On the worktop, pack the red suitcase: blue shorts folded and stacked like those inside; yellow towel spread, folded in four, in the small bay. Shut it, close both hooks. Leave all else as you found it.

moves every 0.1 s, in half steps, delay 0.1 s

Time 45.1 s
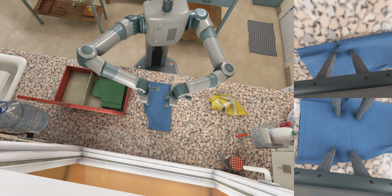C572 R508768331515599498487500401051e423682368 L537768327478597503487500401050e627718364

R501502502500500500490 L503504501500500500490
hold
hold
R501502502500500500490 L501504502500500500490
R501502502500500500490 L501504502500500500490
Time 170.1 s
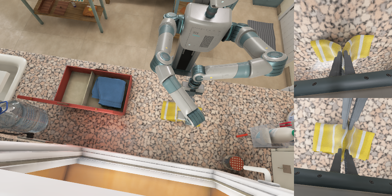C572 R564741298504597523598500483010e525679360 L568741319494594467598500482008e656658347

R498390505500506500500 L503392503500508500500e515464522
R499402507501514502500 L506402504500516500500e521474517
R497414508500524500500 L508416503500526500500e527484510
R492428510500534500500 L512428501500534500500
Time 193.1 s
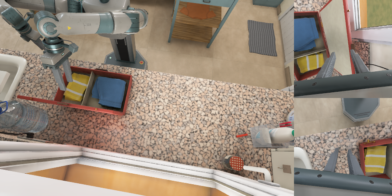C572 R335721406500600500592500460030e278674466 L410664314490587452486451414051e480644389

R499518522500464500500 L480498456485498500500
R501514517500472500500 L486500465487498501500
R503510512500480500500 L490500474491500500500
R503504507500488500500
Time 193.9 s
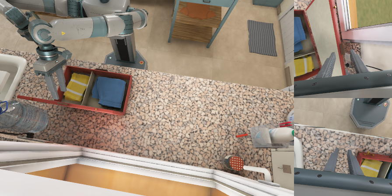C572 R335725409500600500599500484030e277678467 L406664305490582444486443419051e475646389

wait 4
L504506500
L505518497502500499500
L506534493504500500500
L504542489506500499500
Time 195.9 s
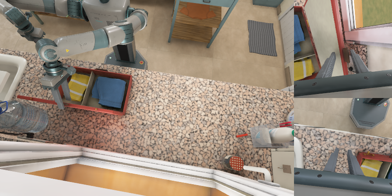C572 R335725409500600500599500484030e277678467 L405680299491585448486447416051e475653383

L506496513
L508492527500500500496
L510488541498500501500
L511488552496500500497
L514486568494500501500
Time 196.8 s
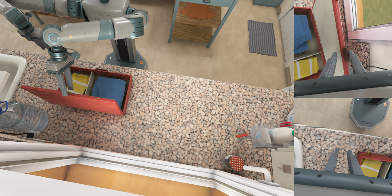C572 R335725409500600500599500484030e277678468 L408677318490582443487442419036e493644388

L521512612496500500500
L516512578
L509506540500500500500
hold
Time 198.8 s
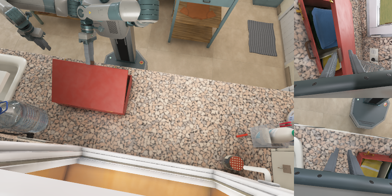C572 R335725409500600500599500484030e277678467 L418712374489576436488435425042e503636396

L510594535500500500503
L508592527e451522474
L505588520500500500503
L504582514
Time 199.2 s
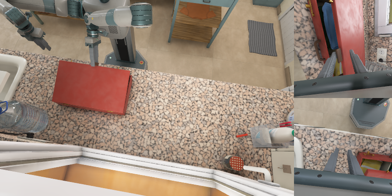C572 R335725409500600500599500484030e277678467 L419728380489575435488434426049e494640392

L504576509
L503562505
L503550501500500500503
L502538499
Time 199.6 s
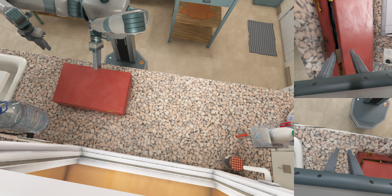C572 R335725409500600500599500484030e277678467 L419741381489575435488434426052e487645387

L502530499
L502518499
hold
L503502501
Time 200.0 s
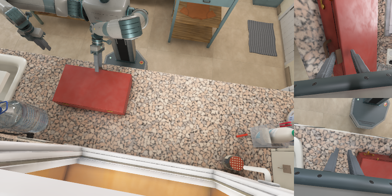C572 R335725409500600500599500484030e277678467 L419746380489575435488434426052e485648385

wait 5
L503498501
hold
hold
R510498502 L504488514506500499500
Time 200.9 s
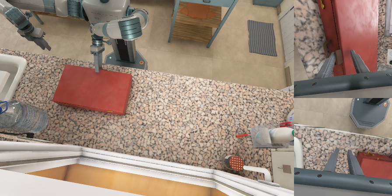C572 R335725409500600500599500484030e277678467 L419747380489575435488434426052e485648385

R517500503 L506476528512500497500
R528500503498500501500 L509458544521500497500
R534502502496500502500e510482489 L513446551525496497500
R538504500494500501500 L516450543526488499500
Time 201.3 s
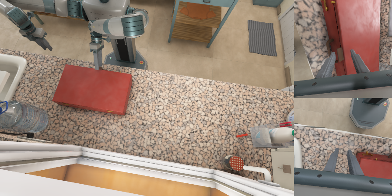C572 R338725409499600499599500484030e278676466 L420741386491582443487442419052e491644388

R539506499 L520460528524480500500
R539506498496500500500 L527472516522476501500
R538508496496500500500 L536478507522472501500
R539508498496500500500 L544482504521472502500e549502502
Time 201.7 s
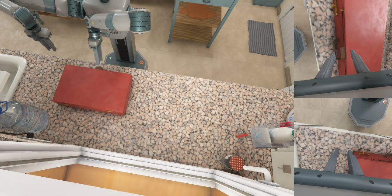C572 R345727409499600496599500483030e280673463 L424735390497589455498455411052e498643390

R537508498494500501500 L549482502521472502500e554504502
R535510499 L551486501521472502500
R534512498496500500500 L551490501521472502500
R533512496496500500500 L551494501521470502500
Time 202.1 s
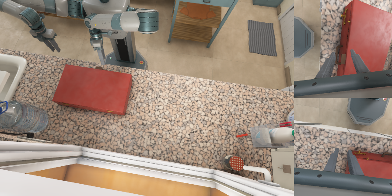C572 R350728408499600493599500483030e281671461 L431733390503594465512465407052e505643390

R533512496496500500500 L548496500519470502497
R531512497496500500500e515486480 L547498501513470505500
R531512497494500501500e515486480 L545498501508470507500
R530514497e515486480 L547500501504468509500
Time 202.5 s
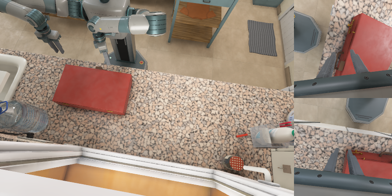C572 R356731407498600490599500483030e284669456 L440733389506597476532475408049e517646390

R530514497496500500500 L548500500502468510496
R529516496496500500500 L549504497503466512500
R528516494494500501500 L551504496503468512500
R526514495 L551504496503468512500
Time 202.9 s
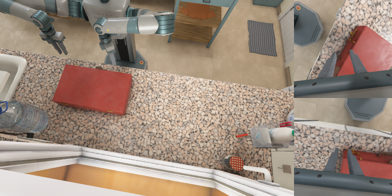C572 R360734406498599488599500483030e286667454 L447733389504598479549479415045e525648391

R526514495496500502500 L552506498503468512496e566516520
R524516495496500502500 L552508498503466512500
R524518495494500501500 L549508497502466510500
R522518494 L547508498502466510500
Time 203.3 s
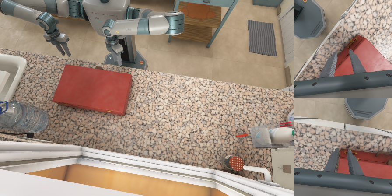C572 R365737405497599485599500483030e289665448 L457735388501598481568486428041e540651396

R522518494494500501500 L543508498502468510495
R521520493494500501500 L540510497503468512500
R521522493 L537512498503468512500
R518524492496500500500e514498478 L532514498503468512500
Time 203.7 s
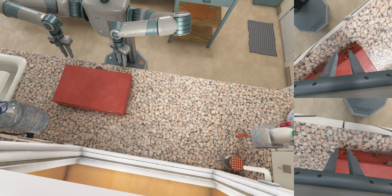C572 R368741403497598481599500483030e291665444 L464736387497599483581492443036e550656399

R518526492496500500500 L526514499502466510496
R516526491494500501500 L517514499502466510500
R515526489494500501500 L511518499501468511500
R514528487494500501500 L506530495495468509500
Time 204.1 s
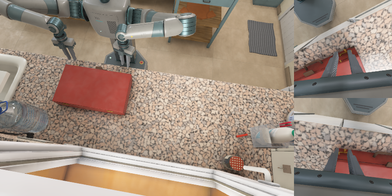C572 R371746401496598478599500483030e294664440 L468739387494598484592499460032e555660401

R512530488494500501500 L502544490492468506500e493504490
R511528491 L500552485491472504500e484502483
R510524493496500500500 L497554484490476502500e478506475
R508518494 L497546484492480502500e481510473
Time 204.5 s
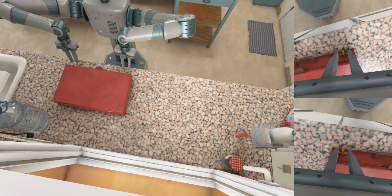C572 R373750399496597476599500483030e295666436 L468747384494598479597500475032e555660400

R506512495 L498536486494486501500
R504506498498500501500 L498520492496492502500
L498508496498496501500
hold
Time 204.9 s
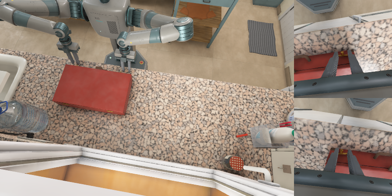C572 R374753398495597475599500483030e297666433 L468753382496597475599500483032e551662396

hold
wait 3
R498498501
hold
hold
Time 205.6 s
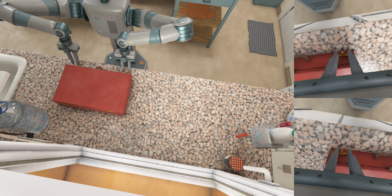C572 R374753398495597475599500483030e297667434 L468753382496597475599500484032e551662396

R499500503
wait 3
R498502501502498499500 L499504503502500499500
R497508497506498499500 L499512503504500500500
R495520494510500498500 L496522502508500498500
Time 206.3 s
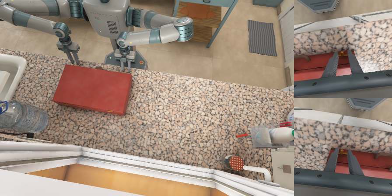C572 R373753398496597475599500483030e296667434 L468753382496597475599500483032e551662396

R494528492513500499500 L497528497513500499500
R495532494510500498500e498522486 L496532495
R497530495508500498500 L498530496506500499500
R499524498 L499524498
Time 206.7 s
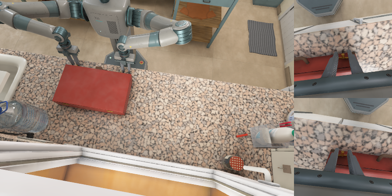C572 R372758396497598482599500484030e295671431 L467758381497598482599500483032e549666392

R500518500 L500518500
R501512502
hold
hold
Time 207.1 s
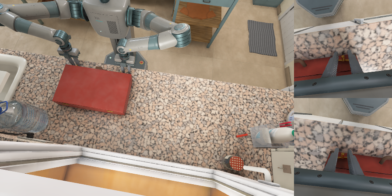C572 R372761396497599483599500484030e295673430 L467761381497598482599500484032e549667390

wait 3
L499500503
hold
hold
L499498503
hold
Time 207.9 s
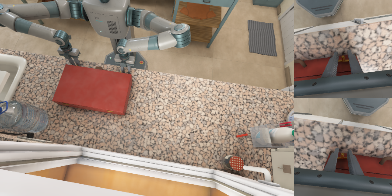C572 R372762396497599483599500484030e296673430 L467762381497598482599500484032e549667390

hold
R501498502500500500495 L501498502500500500495
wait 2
R499498503500500500495 L499498503500500500495
hold
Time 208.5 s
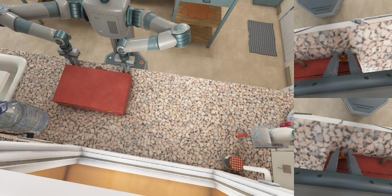C572 R372761396497599483599500484020e296673430 L467762381497598482599500483022e549667390

R499498503498500501495 L499498503500500500495
hold
R501498502500500500495 L501500502500500500495
hold
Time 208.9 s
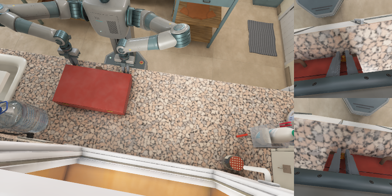C572 R372761396497598483599500484011e296673430 L467762381497598482599500484012e549667390

R501500502500500500497 L501500502500500500497
hold
L501498502500500500497
hold
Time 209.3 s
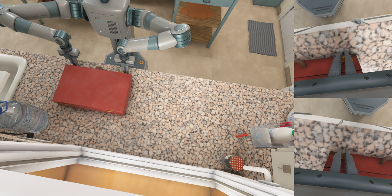C572 R372761396497598483599500484011e296673430 L467762381497598482599500484011e549667390

hold
R501496502 L501496502
R501494502 L501492502
R501488502 L501488502
R501484502 L499484503
R503482501 L498480501
R503482501 L496480502
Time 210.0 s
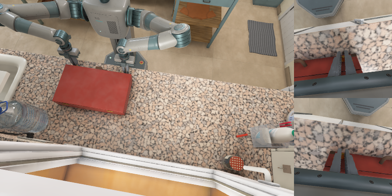C572 R372760396497599483599500484012e296672430 L467761381497598483599500484011e549666391

R505480502 L495478503
R507480501 L493480503
R512482501 L491480504
R513484500 L489482505
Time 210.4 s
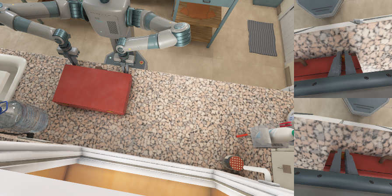C572 R372758396496599483599501483012e296671431 L466758381498599483599499484011e548665391

R511488499 L488484503
R511490499
L491492504
hold
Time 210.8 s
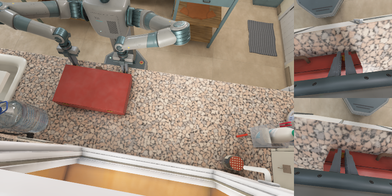C572 R374756396495598483599502483012e298669430 L465756381498598482599499484011e547663391

L493496503
hold
hold
R509498500 L491496504
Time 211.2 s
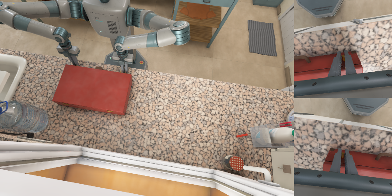C572 R374755396495598483599502483011e298669430 L465756381498598482599499484011e547663391

R511496499 L488494503
R513494500 L486492504e492492502
R515496500e505496497 L483492506
R517496499e506496495 L480494505
